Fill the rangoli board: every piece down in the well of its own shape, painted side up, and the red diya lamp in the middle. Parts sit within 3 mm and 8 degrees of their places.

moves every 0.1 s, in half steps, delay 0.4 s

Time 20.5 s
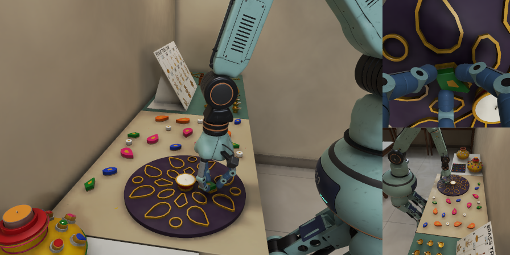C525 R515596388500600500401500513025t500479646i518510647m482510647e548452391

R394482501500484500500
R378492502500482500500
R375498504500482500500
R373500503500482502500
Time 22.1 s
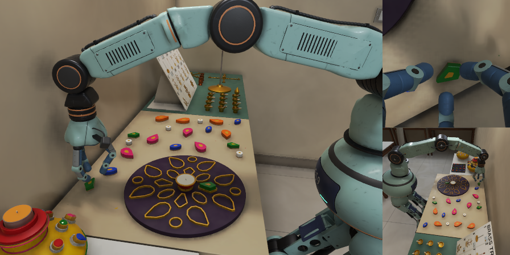C525 R435593390501600500406501467033t500476646i521512647m478512647e518508391

hold
R498510498500498500500
R498520498500496500500
R498522500500496500500
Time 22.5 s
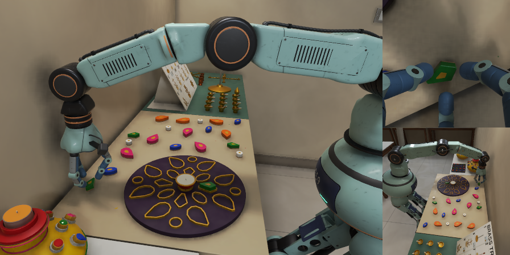C525 R434595390500600500407500464033t500476646i521512647m478512647e518509391

R498516500
R500510500
hold
hold
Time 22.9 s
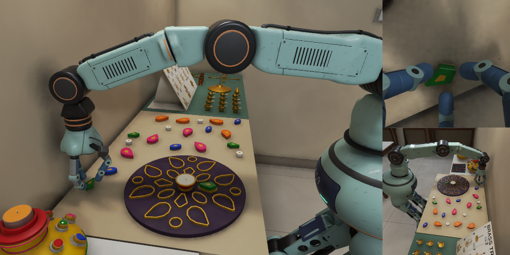C525 R434598389500600500407500462033t500476646i521512647m478512647e517511391

R500502500t500504501i495497500m504498500
hold
R500502500t500504500m504498500
R500502500t500506500i495497500m505497500
Rt500506500i495497500
